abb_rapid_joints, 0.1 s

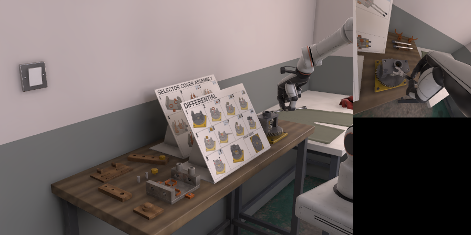R joints 27 -6 121 -6 35 -12, 534 -210 989, -1 2 -100, 90 -43 -2, 0, tips 24 51 155, 26 79 157, 9 63 91, -14 60 82, -31 59 74. Torso joints 441. Base. Camera -462 1140 1457, 77 -57 -29, -60 -80 -2
MoveAbsJ [27.0,-6.1,120.7,-5.7,34.5,-12.4], vmax, fine, tool0;
g_MoveTo 0.0;
Set_thumb [24.5,50.7,155.1];
Set_index [26.0,78.6,156.6];
Set_middle [9.2,62.9,91.3];
Set_ring [-14.4,60.2,81.6];
Set_little [-31.0,58.9,73.7];
Set_torso [441.2];
Set_base [0.0,0.0,0.0];

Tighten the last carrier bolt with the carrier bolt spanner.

Set_thumb [24.7,54.7,153.3];
Set_index [26.6,74.1,154.4];
Set_middle [9.1,63.0,91.4];
Set_ring [-14.5,60.5,81.2];
Set_little [-30.5,58.9,73.7];
Set_base [-0.1,0.1,0.0];
